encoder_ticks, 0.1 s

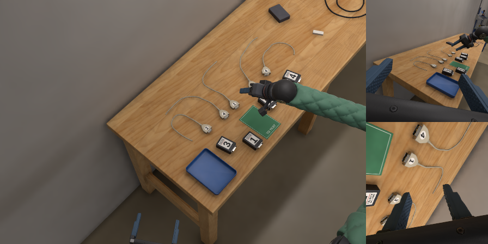R joints 0 85 14 118 -111 64 -99, 708 -597 141, 72 -1 -70, 55 62 56, 53. L joints 79 61 -64 144 42 -31 -131, 574 50 272, 55 -83 -7, -84 -54 -11, 110. Torso joints 456. Camera 199 222 1483, 39 -34 -85, -73 -67 -7
2045,3011,2206,3387,789,2771,927,53,2945,2745,1318,3688,2529,1692,558,110,456

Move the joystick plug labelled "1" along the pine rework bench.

2009,3125,2158,3374,831,2690,880,53,2950,2745,1318,3687,2534,1691,557,110,453
